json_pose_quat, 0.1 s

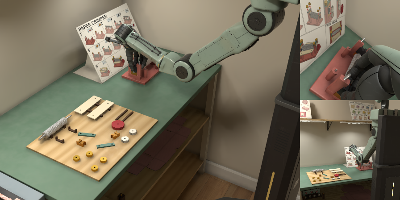R 735 -93 82, 1 -1 -100, 15 -99 1, 14, tips 19 40 149, 28 74 150, 6 74 149, -17 70 146. Base. Camera -440 1325 1099, 50 -67 -55, -79 -62 3
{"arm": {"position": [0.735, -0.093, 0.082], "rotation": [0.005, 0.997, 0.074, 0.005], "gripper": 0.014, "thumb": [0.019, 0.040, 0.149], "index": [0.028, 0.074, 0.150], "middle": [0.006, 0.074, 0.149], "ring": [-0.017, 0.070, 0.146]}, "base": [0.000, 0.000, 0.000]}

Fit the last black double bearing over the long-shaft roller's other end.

{"arm": {"position": [0.735, -0.092, 0.081], "rotation": [0.006, 0.997, 0.074, 0.009], "gripper": 0.000, "thumb": [0.019, 0.045, 0.148], "index": [0.027, 0.070, 0.149], "middle": [0.006, 0.072, 0.149], "ring": [-0.017, 0.069, 0.145]}}
